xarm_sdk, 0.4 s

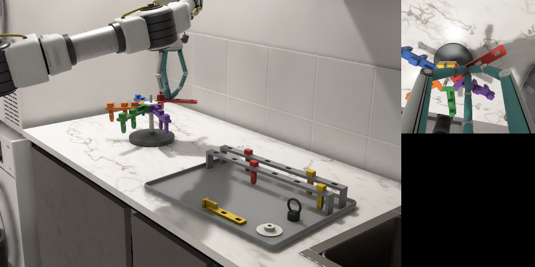R 632 -23 154, -1 -2 -100, -24 -97 2, 3, tips 0 -8 199, 6 3 199, -9 5 199. Base. Camera -357 -1445 588, 59 75 -31, 79 -62 0
arm.set_servo_cartesian([632.2, -23.0, 154.1, 179.0, 0.4, -13.9])
arm.set_gripper_position(16)
arm.move_thumb(0.0, -7.8, 198.9)
arm.move_index(5.6, 3.2, 199.1)
arm.move_middle(-8.8, 4.9, 198.6)
base.move(0.0, 0.0, 0.0)

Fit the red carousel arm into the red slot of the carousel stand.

arm.set_servo_cartesian([632.5, -23.4, 147.2, 177.7, -0.9, -13.4])
arm.set_gripper_position(0)
arm.move_thumb(0.0, -3.7, 197.9)
arm.move_index(0.6, 0.2, 197.1)
arm.move_middle(-2.8, 0.9, 196.7)
base.move(0.0, 0.1, 0.0)
